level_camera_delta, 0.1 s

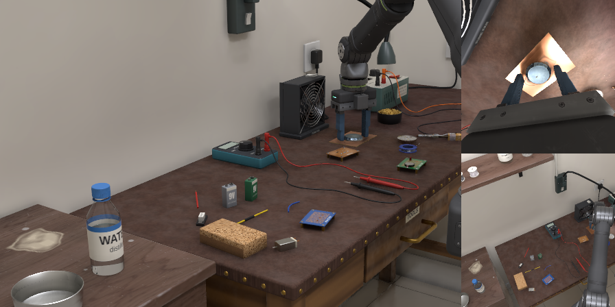R 308 538 1814, 0 100 0, 92 0 38, 63. Camera 1313, -1 31 95, 100 3 0

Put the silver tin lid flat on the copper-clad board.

R500500500500500500500
